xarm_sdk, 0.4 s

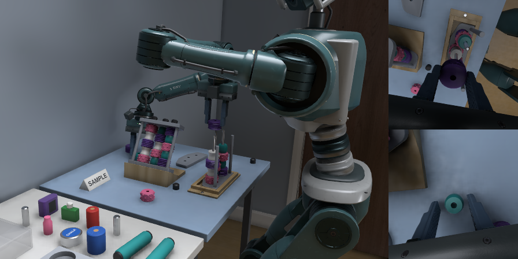R 599 -92 27, -2 27 -96, 100 6 0, 45. L 295 -21 206, 2 1 -100, -100 8 -2, 40. Base. Camera -58 1092 510, 34 -90 -28, -93 -36 4
right.set_servo_cartesian([598.8, -92.4, 26.6, -179.8, -15.5, 93.3])
right.set_gripper_position(348)
left.set_servo_cartesian([294.7, -20.7, 206.0, -179.0, 0.7, -94.4])
left.set_gripper_position(309)
base.move(0.0, 0.0, 0.0)

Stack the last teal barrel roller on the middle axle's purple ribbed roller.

right.set_servo_cartesian([599.4, -91.1, 22.6, -179.9, -15.5, 93.3])
right.set_gripper_position(103)
left.set_servo_cartesian([289.7, -21.1, 191.4, -179.2, 0.7, -94.5])
left.set_gripper_position(207)
base.move(-0.2, -0.2, 0.0)
